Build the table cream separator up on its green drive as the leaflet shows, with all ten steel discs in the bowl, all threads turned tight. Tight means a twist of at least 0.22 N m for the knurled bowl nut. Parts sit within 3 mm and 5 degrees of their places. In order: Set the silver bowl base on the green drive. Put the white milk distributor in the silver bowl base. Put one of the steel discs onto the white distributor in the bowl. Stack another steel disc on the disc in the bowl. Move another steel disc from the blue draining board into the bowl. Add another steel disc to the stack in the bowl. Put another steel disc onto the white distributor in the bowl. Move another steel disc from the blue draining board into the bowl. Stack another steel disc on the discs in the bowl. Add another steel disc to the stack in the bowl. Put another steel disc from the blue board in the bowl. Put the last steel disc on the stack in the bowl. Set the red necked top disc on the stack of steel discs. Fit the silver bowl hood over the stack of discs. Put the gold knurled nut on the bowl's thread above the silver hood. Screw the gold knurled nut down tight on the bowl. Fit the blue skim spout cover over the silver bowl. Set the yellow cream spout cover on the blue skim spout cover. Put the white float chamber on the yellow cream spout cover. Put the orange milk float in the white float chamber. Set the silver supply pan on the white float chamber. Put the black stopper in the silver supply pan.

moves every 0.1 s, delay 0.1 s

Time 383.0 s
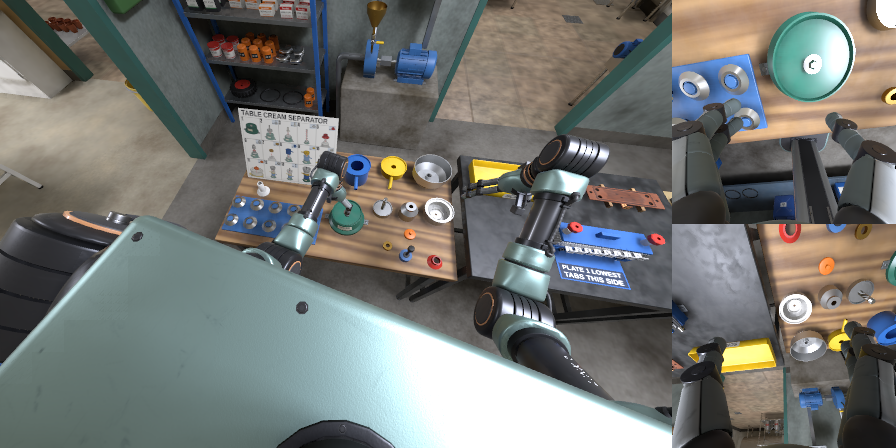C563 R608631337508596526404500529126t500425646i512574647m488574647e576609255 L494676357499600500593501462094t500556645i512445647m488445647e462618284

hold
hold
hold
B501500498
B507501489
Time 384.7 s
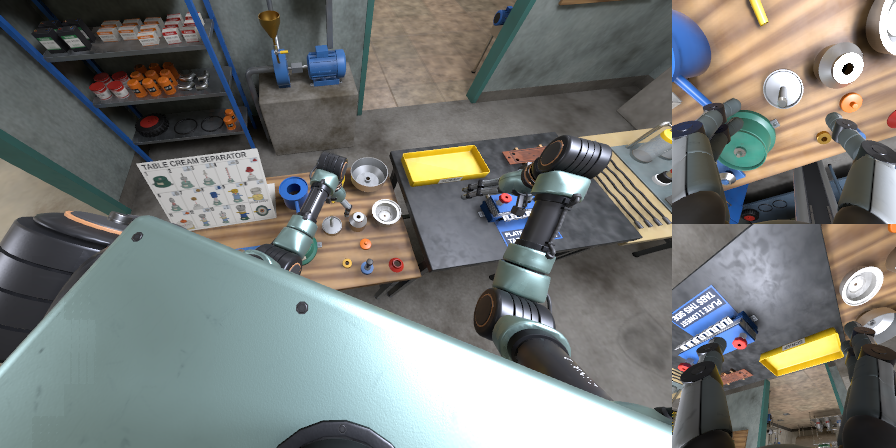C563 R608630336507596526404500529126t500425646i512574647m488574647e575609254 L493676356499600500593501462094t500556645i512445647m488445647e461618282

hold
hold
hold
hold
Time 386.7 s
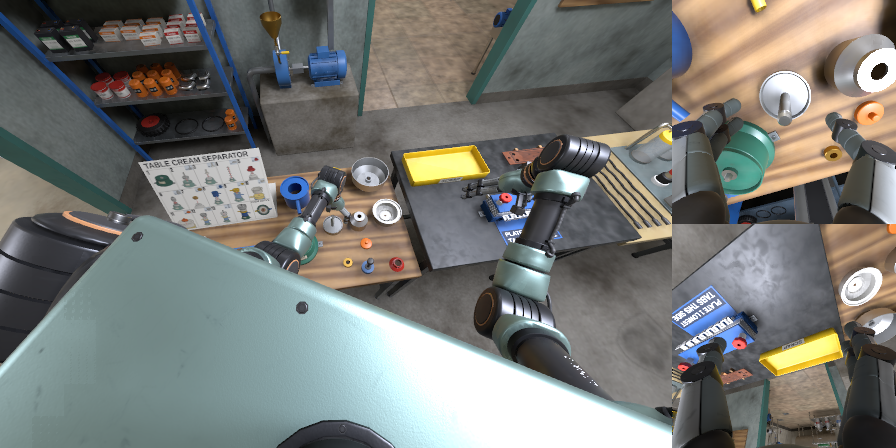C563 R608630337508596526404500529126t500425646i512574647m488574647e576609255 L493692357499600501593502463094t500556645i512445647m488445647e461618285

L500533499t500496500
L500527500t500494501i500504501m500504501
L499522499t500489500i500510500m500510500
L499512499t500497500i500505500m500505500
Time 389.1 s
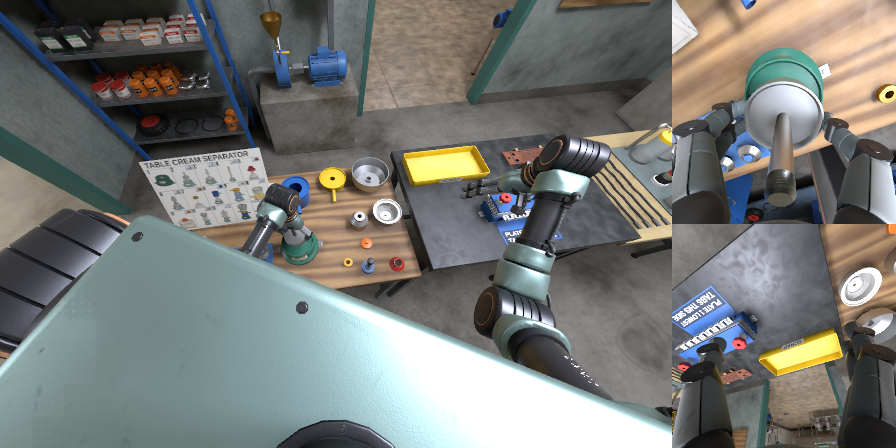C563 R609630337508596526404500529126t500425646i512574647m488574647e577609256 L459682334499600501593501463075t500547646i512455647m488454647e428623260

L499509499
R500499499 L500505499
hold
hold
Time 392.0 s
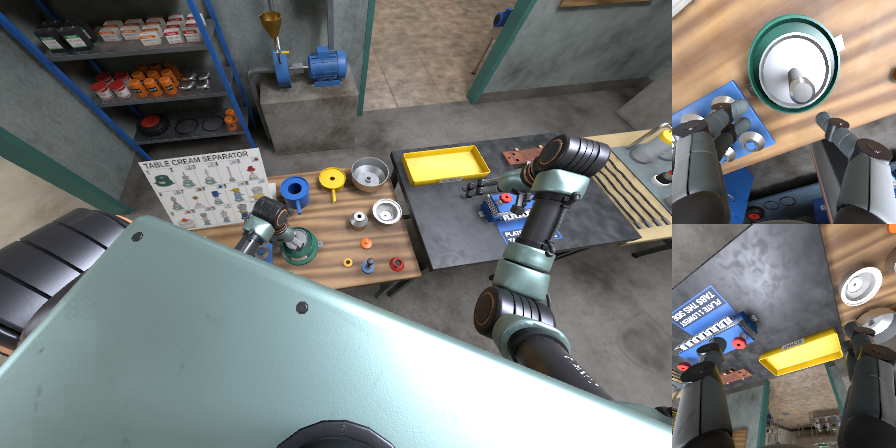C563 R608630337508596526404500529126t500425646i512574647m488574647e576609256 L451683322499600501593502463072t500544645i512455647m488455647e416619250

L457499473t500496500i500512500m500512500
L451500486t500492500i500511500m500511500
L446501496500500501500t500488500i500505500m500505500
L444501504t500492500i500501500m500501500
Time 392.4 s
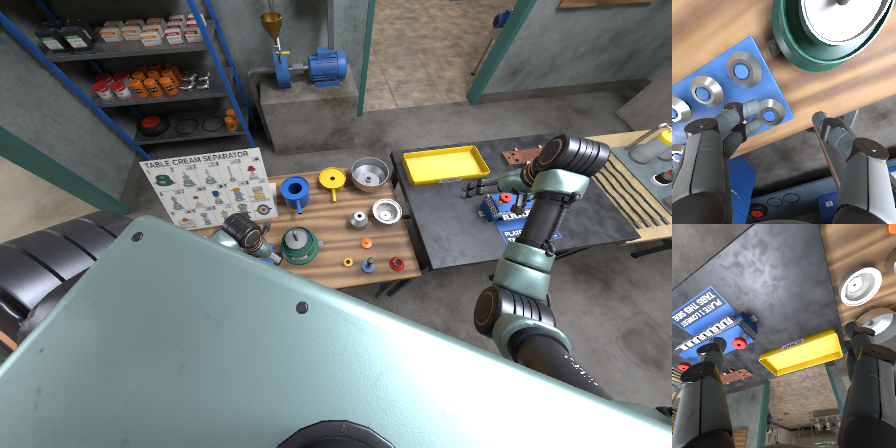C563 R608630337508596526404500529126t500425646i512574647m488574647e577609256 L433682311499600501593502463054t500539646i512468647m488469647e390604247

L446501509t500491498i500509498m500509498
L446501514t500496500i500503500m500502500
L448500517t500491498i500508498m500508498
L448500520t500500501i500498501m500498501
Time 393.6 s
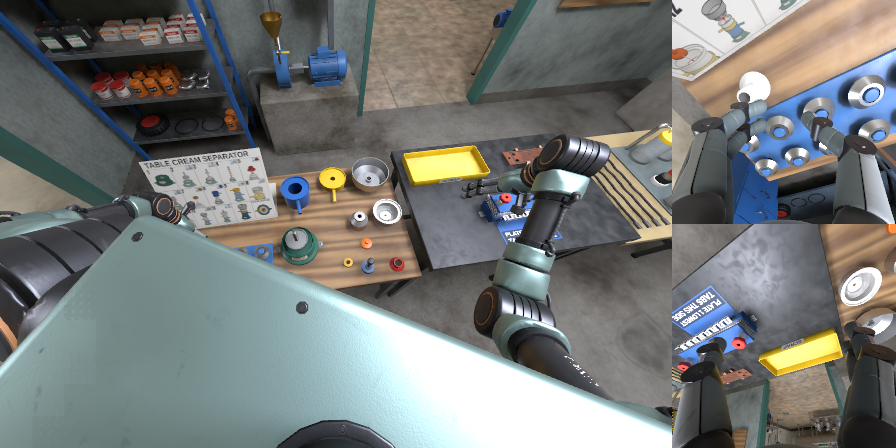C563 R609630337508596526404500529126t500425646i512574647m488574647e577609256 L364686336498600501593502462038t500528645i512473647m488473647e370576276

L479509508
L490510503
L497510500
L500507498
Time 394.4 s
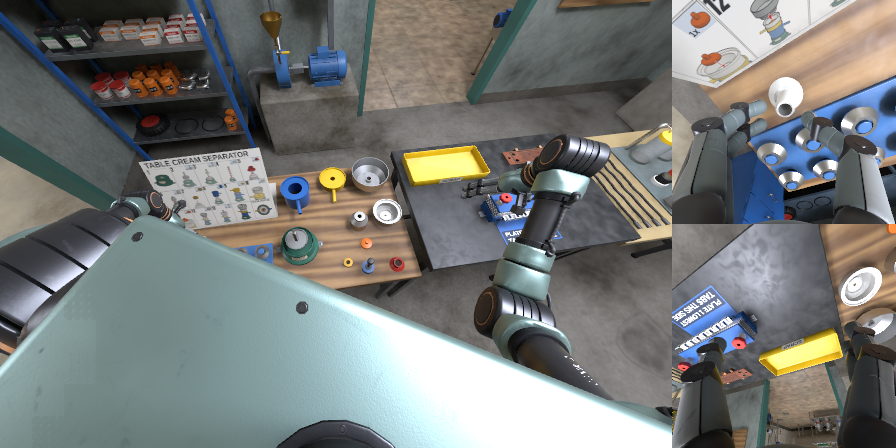C563 R609630337508596526404500529126t500425646i512574647m488574647e577609256 L356692339497600501592503462038t500528645i512473647m488473647e376586277

hold
hold
L502498498
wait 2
L500498499
hold
L501500499t500495500i500505500m500505500
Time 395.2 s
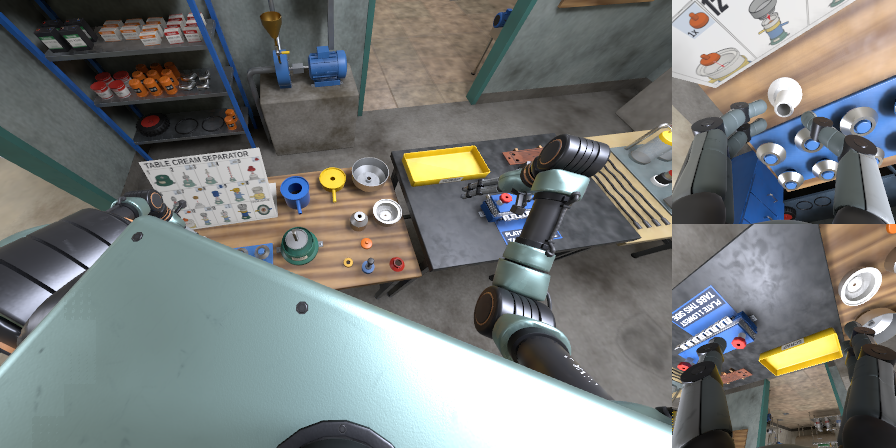C563 R609630337508596526404500529126t500425646i512574647m488574647e577609256 L356692339497600501592503462038t500528645i512473647m488473647e376586277

L501506499
L501512499500499500500t500499500i500502500m500501500
L501516499t500493498i500506498m500505499
L502516499t500495500i500506500m500505500
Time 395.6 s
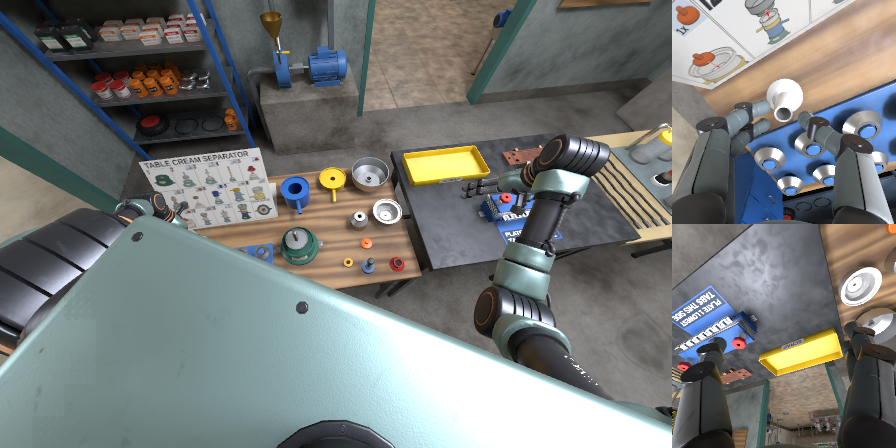C563 R609630337508596526404500529126t500425646i512574647m488574647e577609256 L356696340498600501593503463031t500524645i512477647m488476647e378589278

L501511499t500491500i500505500m500510500
L501504499t500497501i500504500m500504500
Lt500501500i500505500m500505500
Lt500495498i500505498m500504498
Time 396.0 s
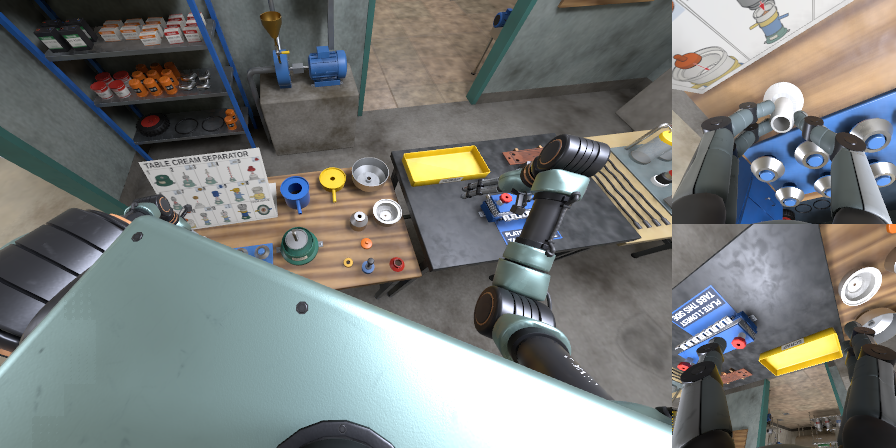C563 R608630337508596526404500529126t500425646i512574647m488574647e577609256 L356700340497600501593503463019t500519646i512483647m488482647e382594280

Lt500486494i500510496m500510496
L500498499t500479491i500513495m500513495
L500492499t500485494i500509497m500509497
L503486500
L511484501t500487495
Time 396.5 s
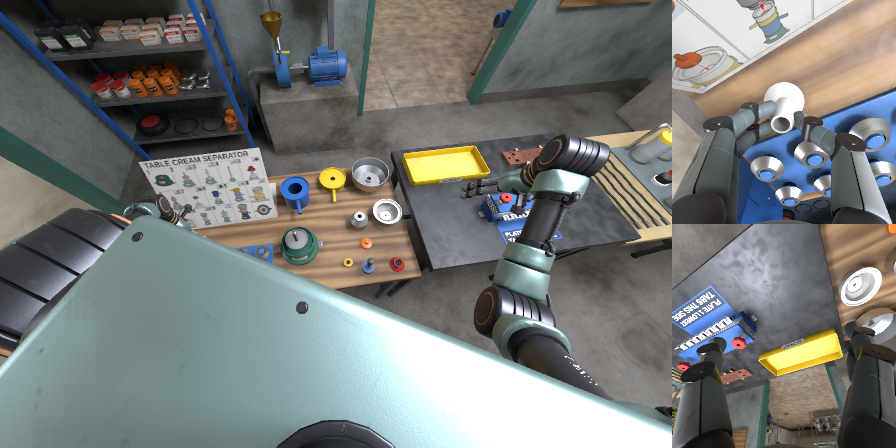C563 R609630337508596526404500529126t500425646i512574647m488574647e577609256 L356699339497600501593503463016t500517645i512484646m488484646e382593279

L522483504i500510496m500511496
L536481507t500484493i500512495m500512495
L546480510t500482492i500514495m500514495
L549481511t500481491i500514494m500515494
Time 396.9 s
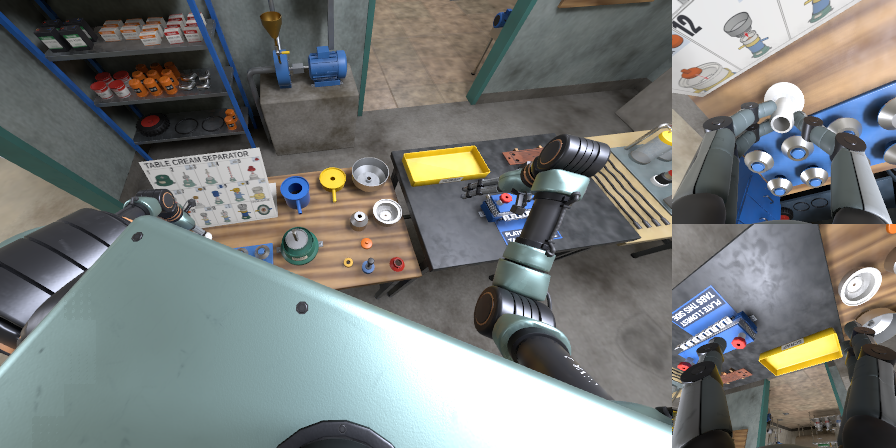C563 R609630337508596526404500529126t500425646i512574647m488574647e577609256 L368691342497600501593503463016t500517645i512484646m488484646e376587276

L550482512
L551483512
L551483511
L552483511
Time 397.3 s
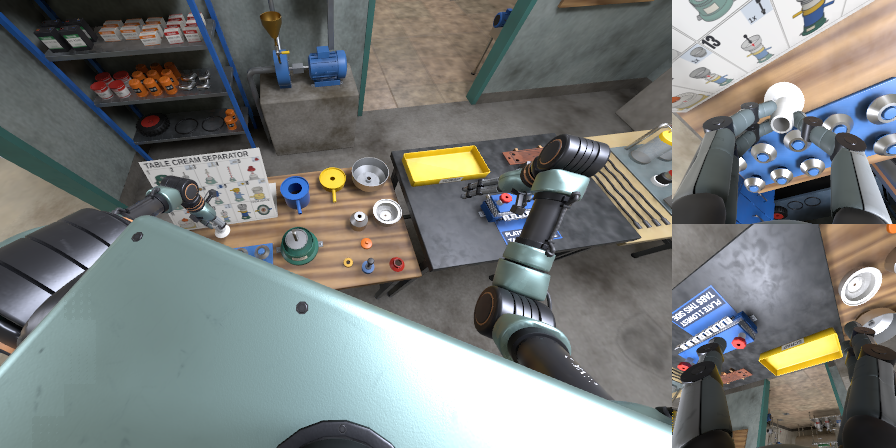C563 R609630337508596526404500529126t500425646i512574647m488574647e577609256 L386685347497600501593503463015t500516644i512484646m488484646e377589276

L550483511
L552483511
L551484511
L551484511
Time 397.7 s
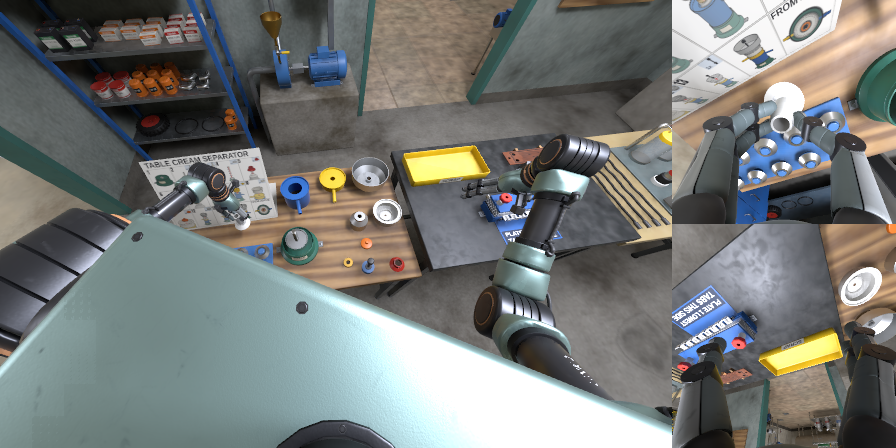C563 R608630337508596526404500529126t500425646i512574647m488574647e577609256 L408678352497600501593503463015t500516644i512484646m488484646e385598278

L551484511
L550484510
L550483510
L551483510
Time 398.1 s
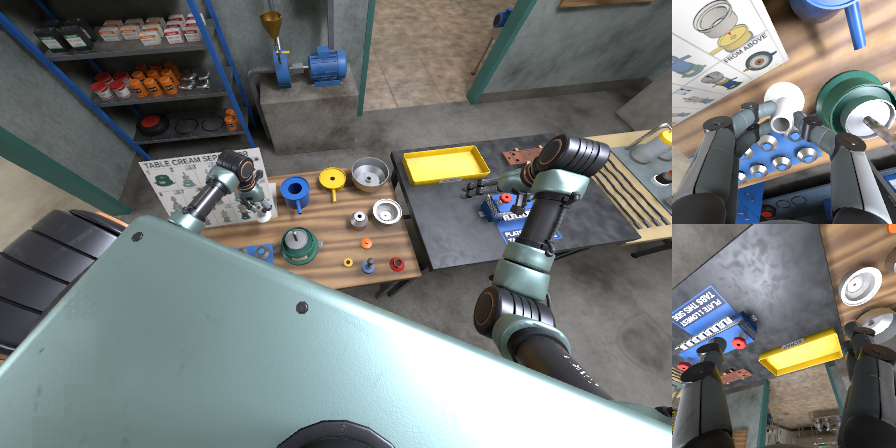C563 R608630337508596526404500529126t500425646i512574647m488574647e577609256 L429672356497600501593503463015t500516644i512484646m488484646e401610282

L551483509
L552483509
L551483508t500482492i500514495
L551483508t500488495i500509497m500510496
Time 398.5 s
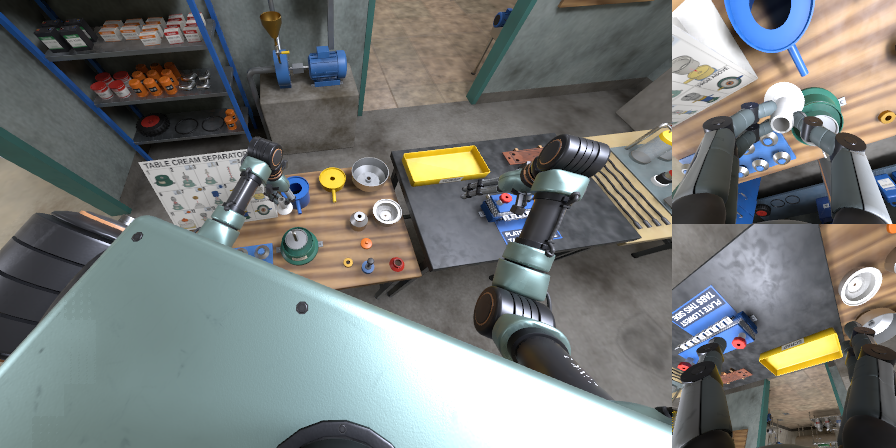C563 R608630337508596526404500529126t500425646i512574647m488574647e576609256 L451665361497600501593503463015t500516644i512484646m488484646e423617287

L551483508
L550483508
L551483508t500487495
L551483508
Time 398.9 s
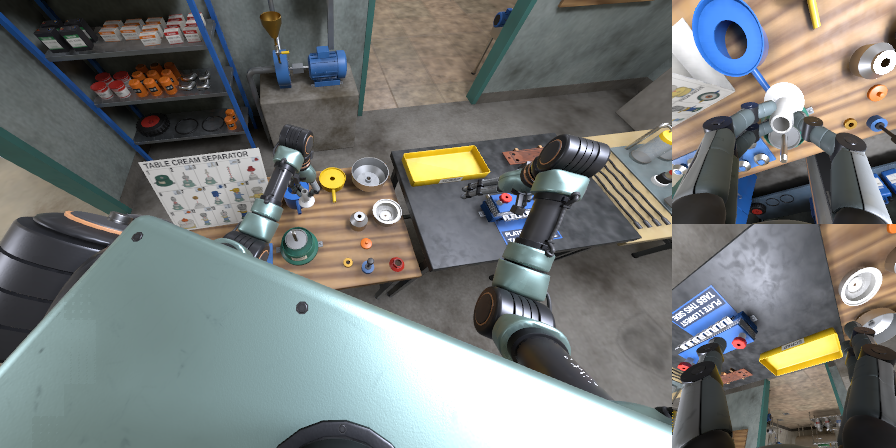C563 R608630337508596526404500529126t500425646i512574647m488574647e576609255 L475658365497600501593503463016t500517644i512484646m488483646e451617292

L550483508
L549483508
L545484507
L534488505
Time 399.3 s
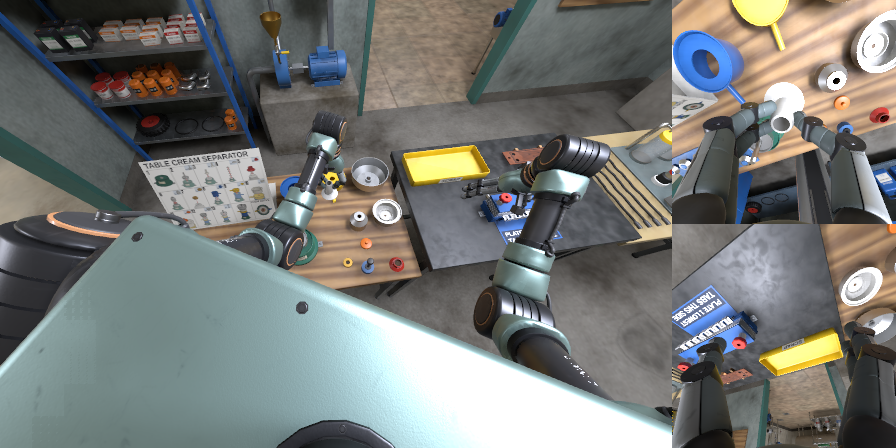C563 R608630337508596526404500529126t500425646i512574647m488574647e576609255 L494652368497600501593503463016t500517645i512484646m488483646e465612296

L521492503
L509496501
hold
hold
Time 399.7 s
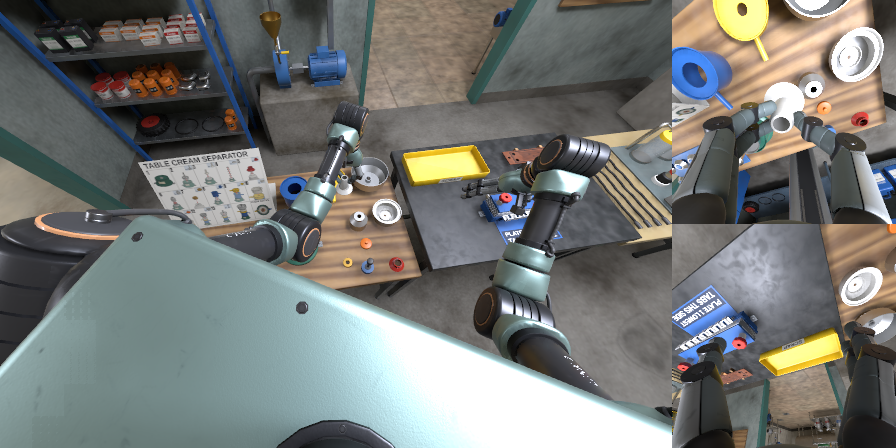C563 R608630337508596526404500529126t500425646i512574647m488574647e576609255 L505648370497600501593503463016t500517645i512484646m488483646e472607299

hold
hold
hold
L498499499
hold
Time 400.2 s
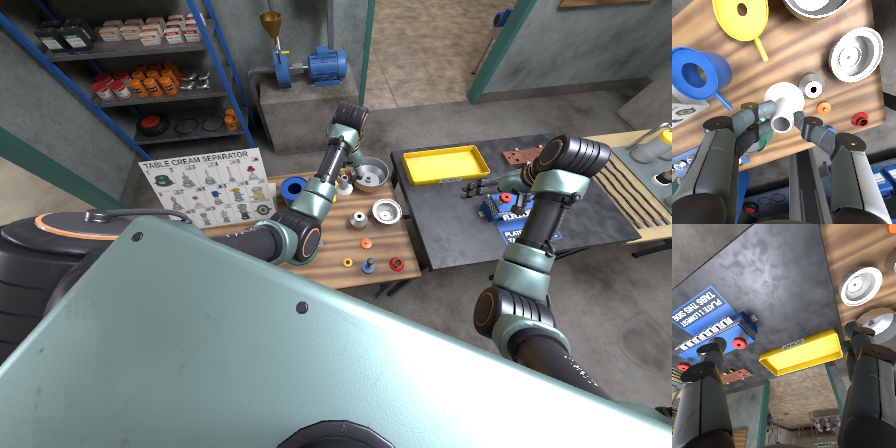C563 R608630337508596526404500529126t500425646i512574647m488574647e576609255 L505648370497600501593503463016t500517645i512484646m488483646e472607298

L498500499
hold
L499499499
hold
B496502500
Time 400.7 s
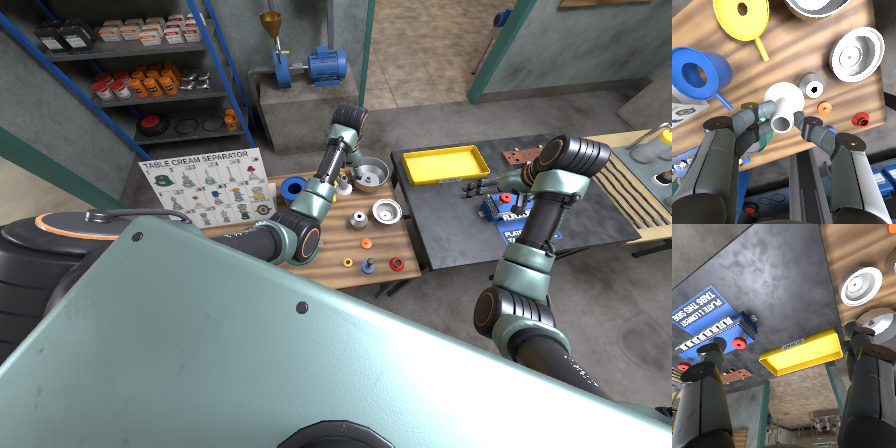C563 R608630337508596526404500529126t500425646i512574647m488574647e576609255 L504649370497600501593503463016t500517645i512484646m488483646e472607298

B487507500
B475514500
B464520500
B454525500
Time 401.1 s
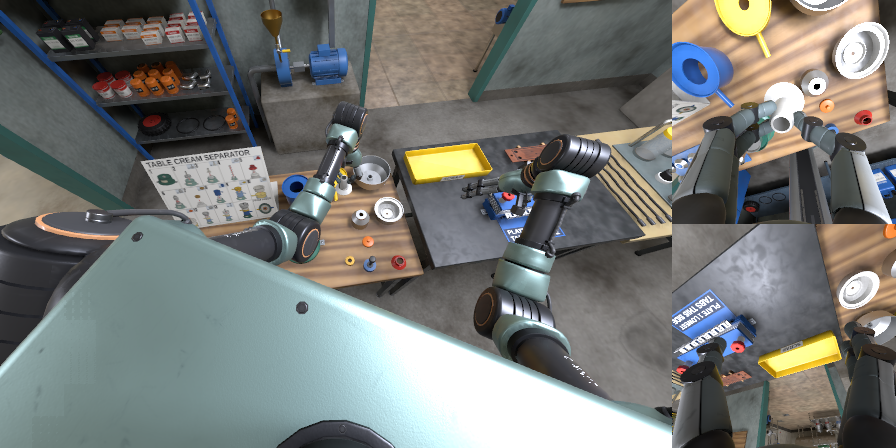C564 R607631336507596525404499529126t500425646i512574647m488574647e574609253 L503649369497600501593503463016t500517645i512484646m488483646e470607296

B447529500
B444531500
B445530500
B447529500
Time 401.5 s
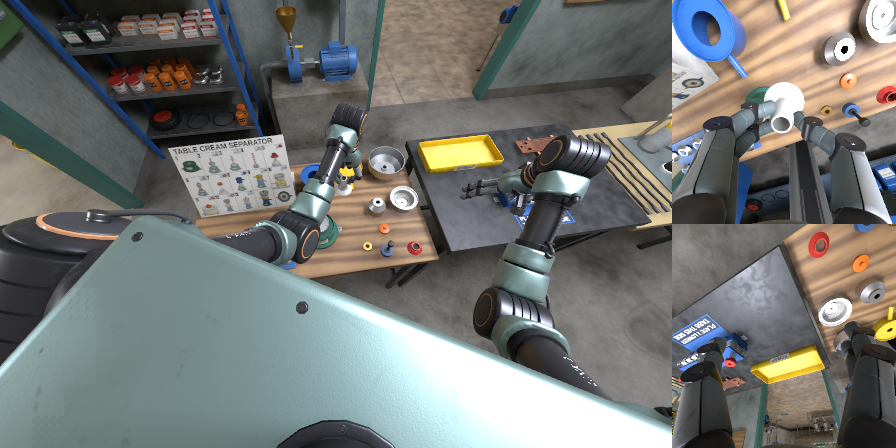C563 R608630336508596526404500529126t500425646i512574647m488574647e576609255 L504648369497600501593503463016t500517645i512484646m488483646e473608299

B453526500
B460522500
B471516500
B482510500
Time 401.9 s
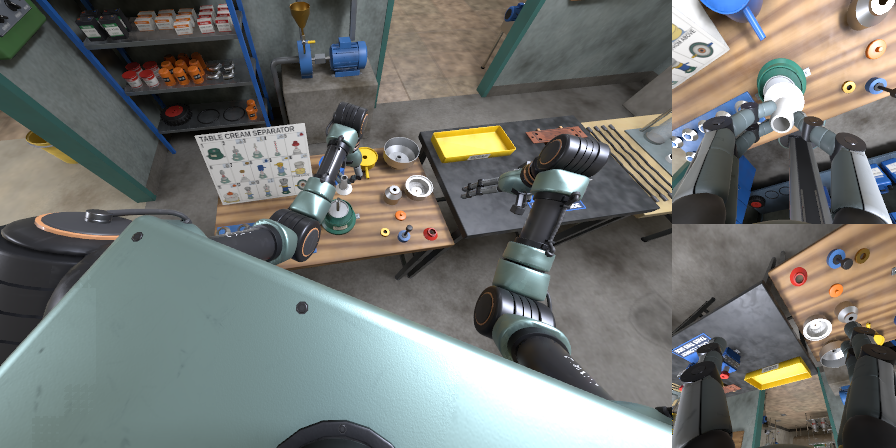C563 R609630337508596526404500529126t500425646i512574647m488574647e576609256 L505648370498600501593503463016t500517645i512484646m488483646e472607299

hold
hold
L504501501 B500500500
L503506501
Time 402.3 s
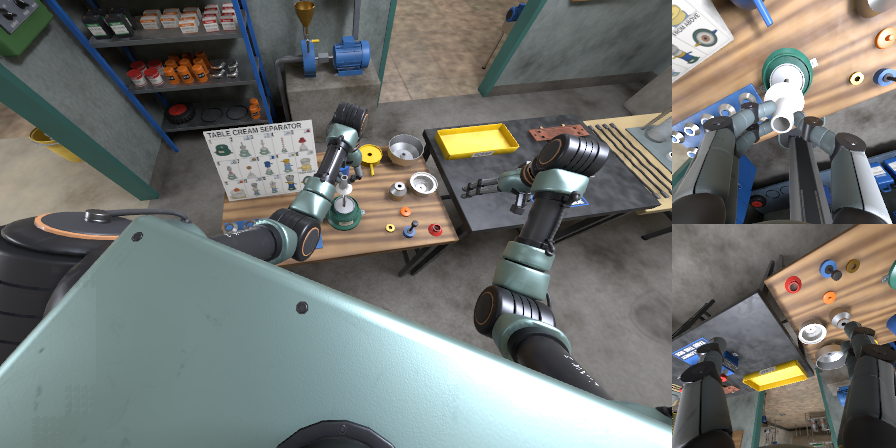C563 R609630337508596526404500529126t500425646i512574647m488574647e577609257 L505649370498600501593503463016t500517645i512484646m488483646e473607300

L501510499
L499515497
L501519499500501500500
L502518501
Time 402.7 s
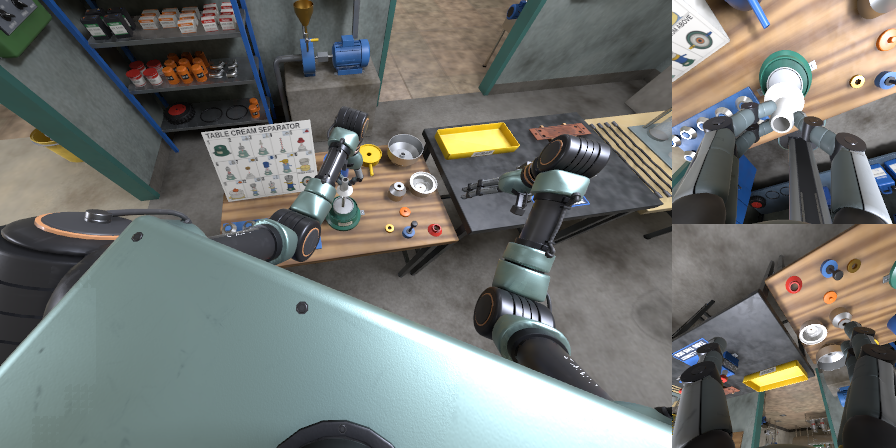C563 R608630336508596526404500529126t500425646i512574647m488574647e576609255 L506653370497600501593503463016t500517645i512484646m488483646e473607299

L501512502
L500505500
L499501498
hold
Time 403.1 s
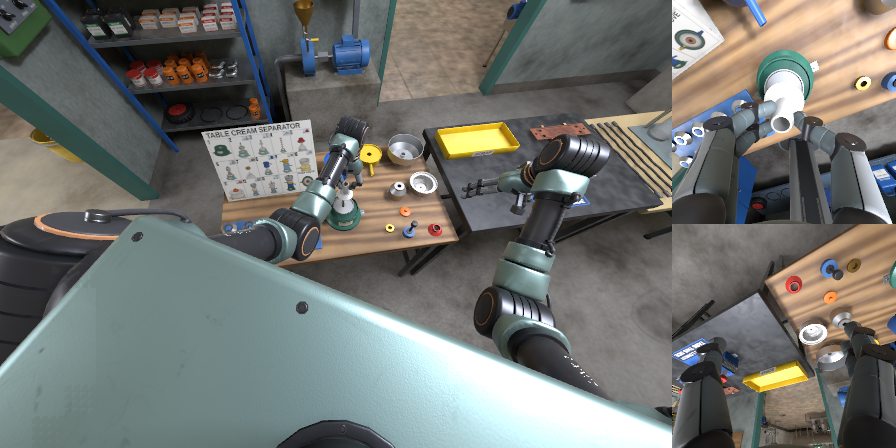C563 R608630337508596526404500529126t500425646i512574647m488574647e576609255 L506659371497600500592503462016t500517645i512484646m488483646e472607299

hold
hold
hold
L498504499501500500500
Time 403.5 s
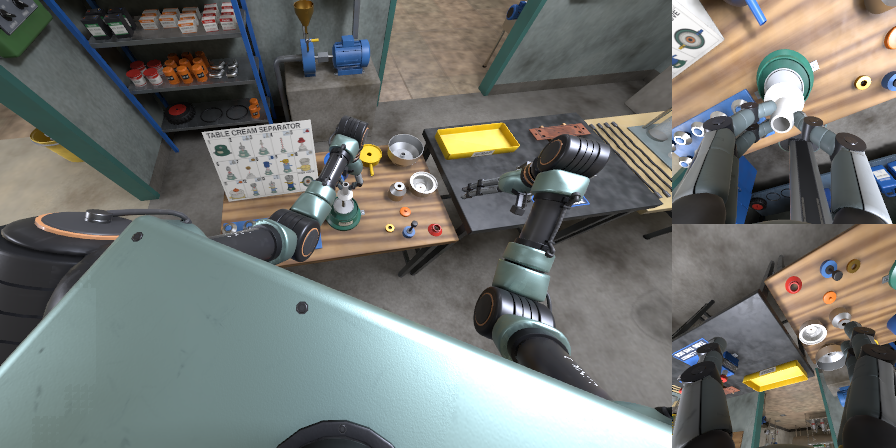C563 R608630337508596526404500529126t500425646i512574647m488574647e576609255 L506659371497600501592503462016t500517645i512484646m488483646e472607299

L496509498502500500500
L496511497502500500500
L497515496t500485493i500511496m500511496
L498522498t500483492i500513495m500513495
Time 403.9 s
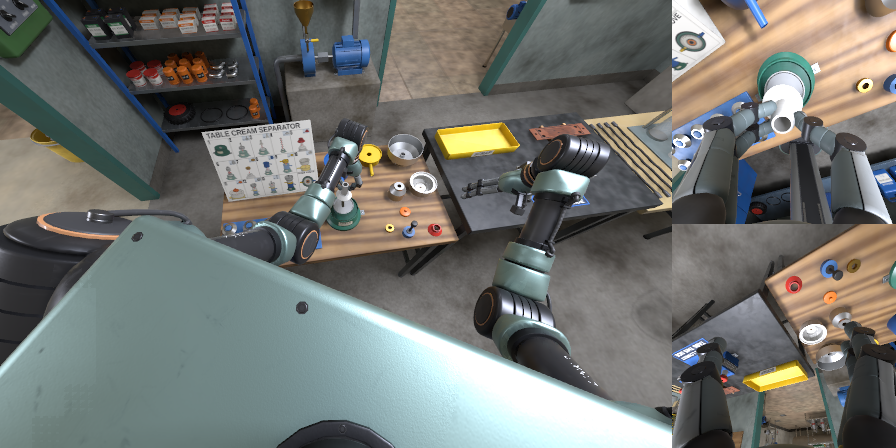C563 R608630337508596526404500529126t500425646i512574647m488574647e576609256 L505661371497600503592504462016t500517645i512484646m488484645e471608298

L499522500t500485494i500511496m500511496
L499524499t500487495i500509497m500510497
L499523498i500510496m500511496
L499520498t500486494
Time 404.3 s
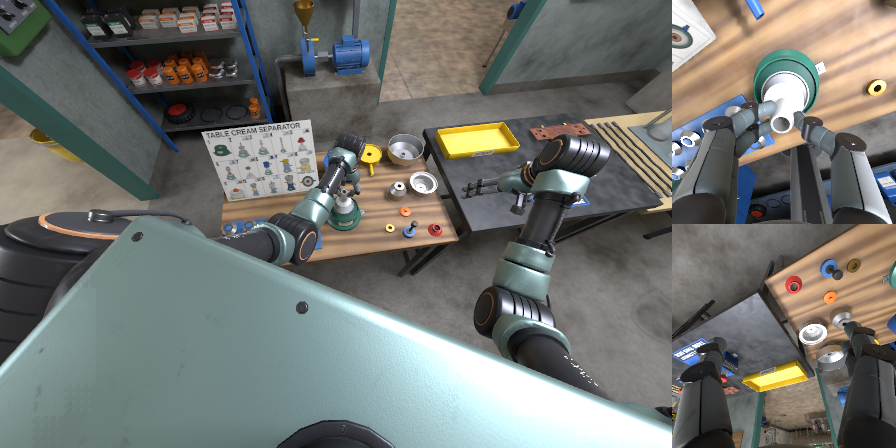C563 R608630337508596526404500529126t500425646i512574647m488574647e576609255 L505672370497600503592504462016t500517644i512484646m488483646e470609297

L499517499t500490497i500507498m500508498
L499511500t500497499i500503499m500503499
L499506499t500501500i500499500m500499500
Lt500502500i500498500m500498500
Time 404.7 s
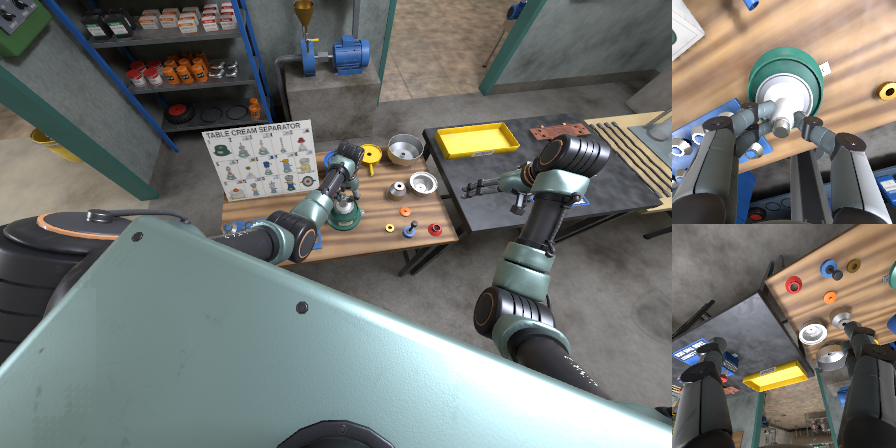C563 R608630337508596526404500529126t500425646i512574647m488574647e576609255 L505679370497600503592504462017t500517645i512483646m488483646e470608299

Lt500503500i500497500m500497500
Lt500504500i500496500m500496500
Lt500508500i500491500m500493500
Lt500504500i500496500m500497500
